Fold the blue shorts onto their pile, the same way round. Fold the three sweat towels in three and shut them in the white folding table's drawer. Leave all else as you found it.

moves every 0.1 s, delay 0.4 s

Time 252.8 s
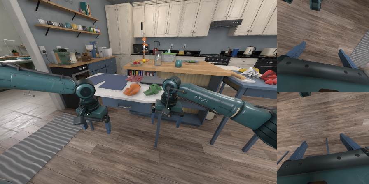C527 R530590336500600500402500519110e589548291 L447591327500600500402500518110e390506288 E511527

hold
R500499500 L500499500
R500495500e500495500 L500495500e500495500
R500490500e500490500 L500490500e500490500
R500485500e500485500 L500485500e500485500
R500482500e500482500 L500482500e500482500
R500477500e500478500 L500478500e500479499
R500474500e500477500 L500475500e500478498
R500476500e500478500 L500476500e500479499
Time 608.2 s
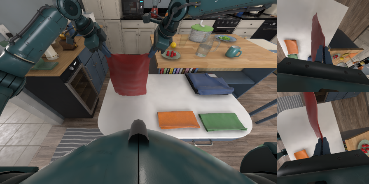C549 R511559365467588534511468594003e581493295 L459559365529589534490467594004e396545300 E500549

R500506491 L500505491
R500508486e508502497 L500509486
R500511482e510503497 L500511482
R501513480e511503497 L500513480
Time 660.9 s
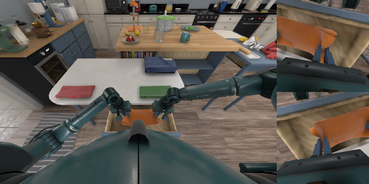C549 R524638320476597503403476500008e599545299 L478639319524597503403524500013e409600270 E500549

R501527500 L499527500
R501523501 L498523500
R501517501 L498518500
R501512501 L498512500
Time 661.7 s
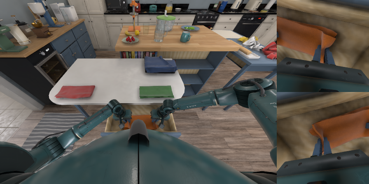C549 R524660320476597503403476500008e592558301 L478662319524597503403524500013e411603265 E500549

R503501500499500498510 L496501501500500502510
R505502500499500497520 L494501501500500503518
R505501501500500496500 L494501500500500504500
R505500501501500496512 L495500500500500504512
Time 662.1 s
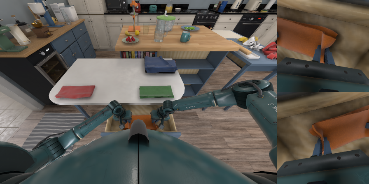C549 R524662320476597504403476500008e592559301 L478663319524597503403524500013e412604265 E500549

R505500500500500497500 L495500500500500504500
R505501500500500497511 L495500500500500503509
R506500500500500496500 L495500500500500503500
R506500500500499496512 L495500500500500503509
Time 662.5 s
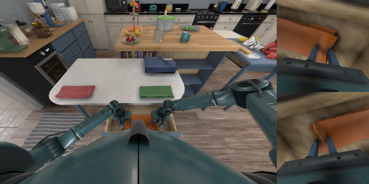C549 R526662320480598503402480500032e591559301 L476663319520598503402520500036e411603265 E500549

R506500500500500497500 L495500500500500504500
R506500500500500497500 L495500500500500504500
hold
L499500500
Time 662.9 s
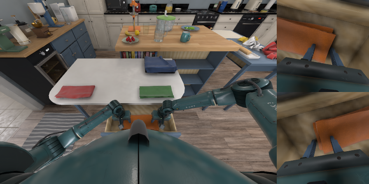C549 R529662320485599503401485500052e591558301 L474663319515599503401515500053e411603266 E500549

hold
hold
R500493500500500500496 L500493500500500500496
R500484500 L501485500
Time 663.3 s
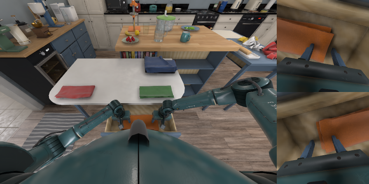C549 R531662320488599503401488500058e591558302 L472663319512599503401512500058e411603267 E500549

R499475501 L503475500501500499500
R499469500501500501500e509478500 L504469500
R500464501 L504464500501500499500
R501462501501500501496 L505463501501500499496
R502460503501500501500 L507461502
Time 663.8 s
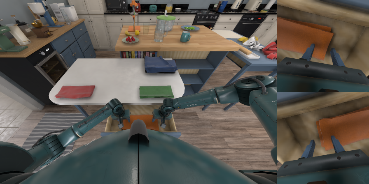C549 R531658320488599503401488500054e592556302 L473659319512599503401512500054e411602267 E500549

R504461504502500500500 L508461504501500500500e504492516
R507462506502501500500 L509462505502500500500
R508464508502501500500 L511464507503500500500
R510469512502500500500 L513468511
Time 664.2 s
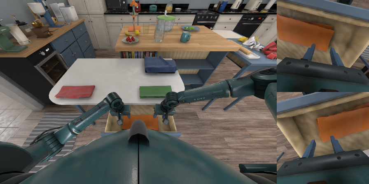C549 R531640321486599505401486500050e598544300 L475642320513599505401513500050e410600271 E500549

R512476517502500500500 L514474515502500500500
R515483524 L516481522
R517489529 L518488527
R518494532 L519494531
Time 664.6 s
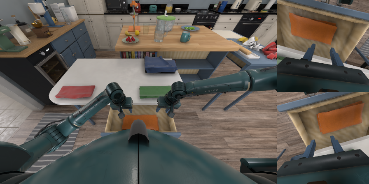C549 R534626324486599509401486500050e603536296 L479627323513599508401513500050e414597278 E500549

R519497534 L520497533
R519499535 L520498534
R519499535e494499505 L520498534
R520498536e493499506 L521498536
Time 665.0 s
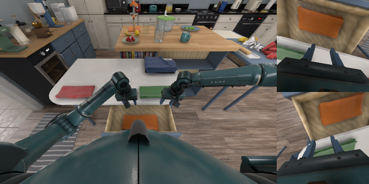C549 R540620334486599510401486500050e606533294 L485621332513599509401513500050e420594285 E500549

R520498537e492503507 L522498537
R519501537 L521500537
R517504535 L519504535
R513508528 L513507528
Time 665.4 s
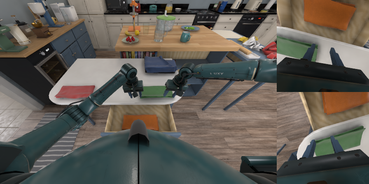C549 R549619350486599510401486500050e604533296 L495620348513599509401513500050e434587296 E500549

R508510520 L508510520
R504510514 L504510514
R503508510 L502508510
R502505505 L501505506
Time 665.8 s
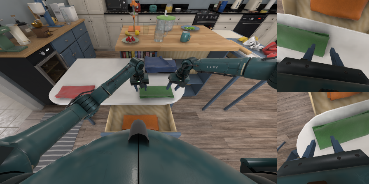C549 R555620363486599510401486500050e600536299 L502621361513599509401513501050e444580301 E500549

hold
hold
hold
R500503500 L500503500
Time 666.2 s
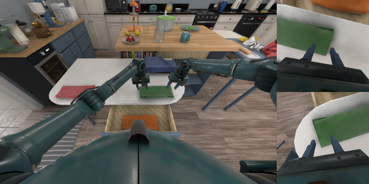C549 R557624369486599510401486500050e596541302 L504625367513599509401513501050e450575303 E500549

R500506500 L500505500
R500509500 L499509500
R500510500 L499511500
R499512500 L499513500
R499513500 L499513501
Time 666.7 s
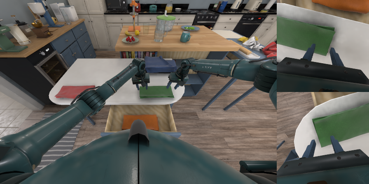C549 R557625369486599510401486500050e596541302 L504626367513599510401513501050e450575303 E500549

R500513500 L499513501500499500500
R500510501 L499511500
R500508500 L499508500
R499505500 L499506500
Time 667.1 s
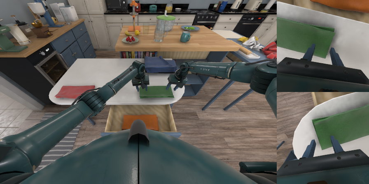C549 R557630369486599510401486500050e594544303 L503631367513599509401513501050e451577302 E500549

R500503500
R500503500500500500495 L499504500500500500495
R499502500 L500504500500500499500
R499502500500500501494 L501503500500500499494
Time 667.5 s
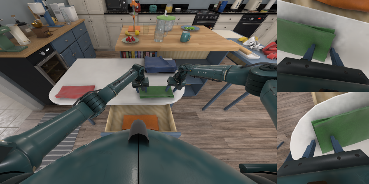C549 R557633369486599510401486500050e594546303 L503634367513599510401513500050e451577301 E500549

R498502500 L502503500499500499500
R499502500499500502490 L502503500499500499490
R498502500499500502490 L502503500500500498490
R499503500500500502497 L500504500500500498496
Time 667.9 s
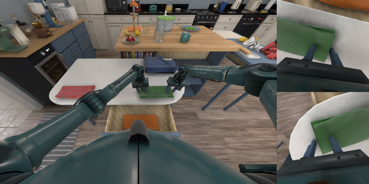C549 R556633369486598511401486500042e594546303 L504634367515598510401515500042e451578301 E500549

R499502500500500502500 L501503500500500498500
R499502500500500502493 L501503500499500498493
R498502500500500502500 L502503500499500498500
R499502500500500502495 L500503500500499498495
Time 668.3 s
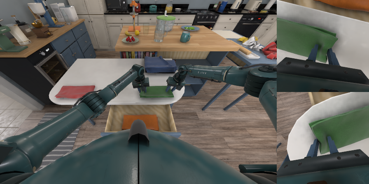C549 R555633369482598510402482500030e594547303 L505634367518598510402518501030e451578301 E500549

R498502500499500502500 L501503500500500498500
R499502500499500502495 L501503500499500499494
R498502500 L502503500
R499502500500500500492 L501503500500500500492
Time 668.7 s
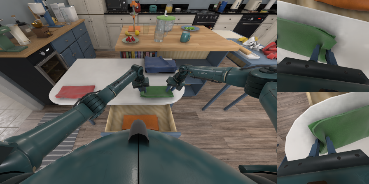C549 R554633369478597511402478499020e594548302 L506634367522597510402522501020e450579301 E500549

R498502500500500500492 L501503500
R500502500500500500503
hold
hold
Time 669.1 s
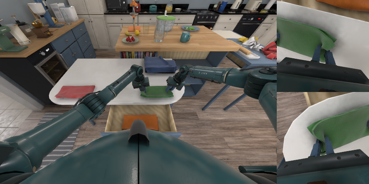C549 R553633369476597510403476500016e594548302 L507634367523597510403524500016e451579301 E500549

R500501500500500500497 L500501500500500500500
hold
R501501501500500500492
R501501500500500500492
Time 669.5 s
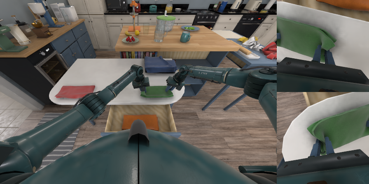C549 R553633369476596510403475499017e594548302 L507634367524597510403524501014e451579301 E500549

R501501500500500500505
R501501500500500499503
hold
hold
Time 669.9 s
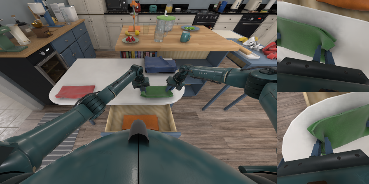C549 R553633370475596510403475499013e595548302 L507634367524597510403524501013e450579300 E500549

R500501500500500500492
R500501500500500500492
R500501501500500500493
R500501501500500500493
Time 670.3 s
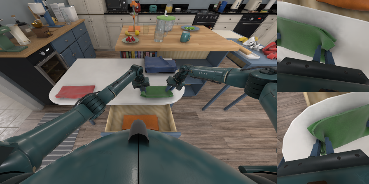C549 R553633369476596510403476499017e595548302 L507634367524597510403524501013e450579300 E500549

R500501500500500500494
R501502500500500500494
R501502500500500500494
R501502500499500499494
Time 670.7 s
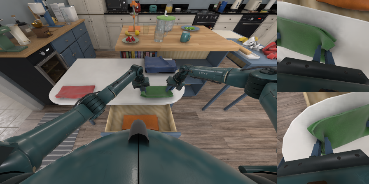C549 R553633369475596511403475499013e595548302 L507634367524597510403524501013e450579300 E500549

hold
R501501501500500499500
hold
R501502500
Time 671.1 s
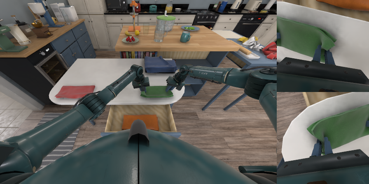C549 R553633369475596511403475499011e595549302 L507634367524597510403524501013e450579300 E500549

hold
hold
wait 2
R500499499 L500499500
R500496498 L499496499
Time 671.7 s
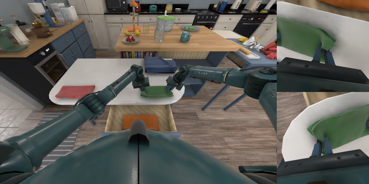C549 R553633369475596510403475500011e595548302 L507634367524597510403524501013e450579300 E500549

R499493497 L498492498
R498490495 L498489496
R498487494 L498486496
R498486494 L497485496
R498486495 L497485497500499500500
R497487495 L498486497
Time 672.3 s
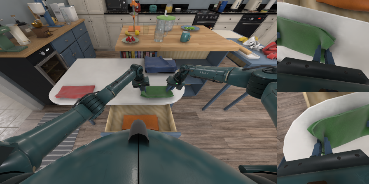C549 R552631368475596510403475500011e596546301 L507631366524597510403524501013e449580300 E500549

R498488495500500499500 L498487497
R498490495 L498488497
R499493496 L498492498
R499495498 L499495499
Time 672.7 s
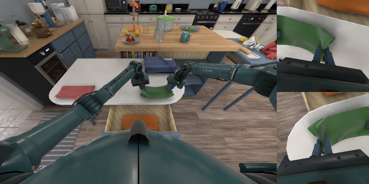C549 R551625366476596510403476500011e599543300 L506625365524597511403524500013e446580300 E500549

hold
hold
L500500500
hold
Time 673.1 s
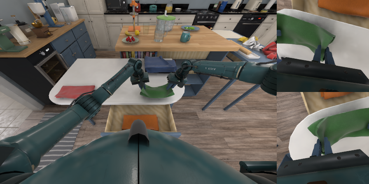C549 R551621364476597510403476500011e600541299 L505621364524597510403524500013e445580301 E500549

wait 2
R497499495 L497499495
R494498490 L493498490
R491497485 L488497485
R488496481 L485497481
R485495478 L484496478
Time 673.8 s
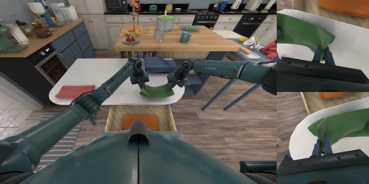C549 R550621364476597510403476500011e600540299 L505621364524597510403524500013e444580300 E500549

R484495477e504490497 L483496476e489509494
R484495476 L482495475e478511489
R484495476 L482496475
R484497475 L482498475
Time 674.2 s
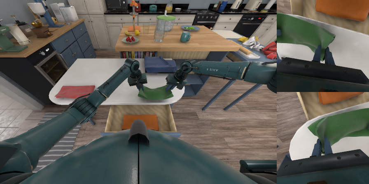C549 R547620358476597510403476500011e602539297 L501619358524596511403524500013e439584298 E500549

R484497475 L483498476
R485500474498500500500 L483500475498500501500
R485502474 L483502474497501501500
R485504474497499499500e495497504 L484505474
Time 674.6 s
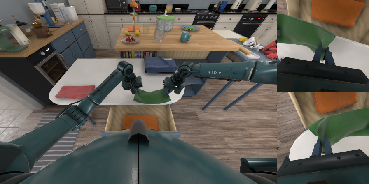C549 R540618348476597510403476500011e604536296 L493617348524596511403524500013e430589292 E500549

R485506474497499499500e494498505 L485506474497501500500
R486506475497499500500e495500504 L485507474497501500500e478503486
R487508476497499500500 L486508475497501500500e475498489
R488511479 L488512479497500500500e479499488
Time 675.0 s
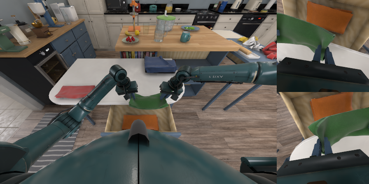C549 R533617337476597509403476500011e605535295 L486617337524597509403524499013e422593286 E500549

R491515483498499500500 L490517484497500500500
R494521490 L494521490
R497525495 L497525495
R499528498500500499500 L498529498
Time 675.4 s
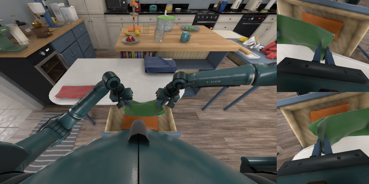C549 R527620327476597505403476500011e603535297 L480620326524597506403524500013e413595280 E500549

R500529500 L499530500
R500530501 L499531501
R501529501 L500529501
R501526500 L500527500
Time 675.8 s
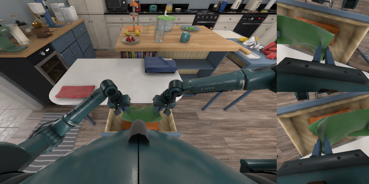C549 R524629322476597503403476500011e600539299 L478628321524597503403524499013e409597275 E500549

R501522500 L500522501
R501517500 L499517501
R500511500 L500510500
R500505500 L500505500
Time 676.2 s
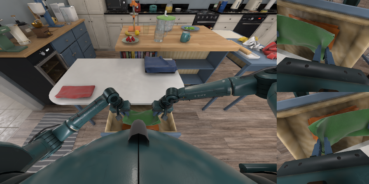C549 R524641322476597503403476500011e597547300 L477641321524597503403524499013e409599270 E500549

hold
hold
hold
hold
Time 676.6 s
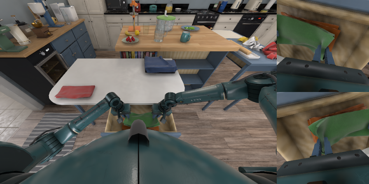C549 R524649322476597503403476500011e595551301 L477649321524597503403524499013e410601269 E500549

R500502500 L500502499
R500504499 L500504499
R500507498 L499508498
R501509498 L499510498
R501511497 L499511498
R501512497 L500511497
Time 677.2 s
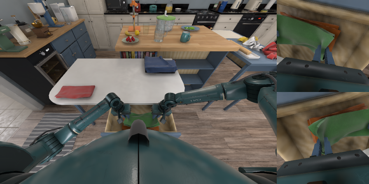C549 R524649322476597503403476500011e595552301 L477649322524597503403524499013e410601269 E500549

R500512497 L500512497
R500511497 L499512498
R500510497e495504502 L499511498
R501509498 L500509498
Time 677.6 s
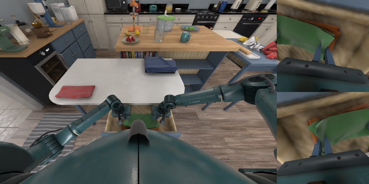C549 R524653321476597503403476500011e594555301 L477654321524597503403524500013e410602267 E500549

R501506499 L500507498
R500505499 L499504499
hold
hold
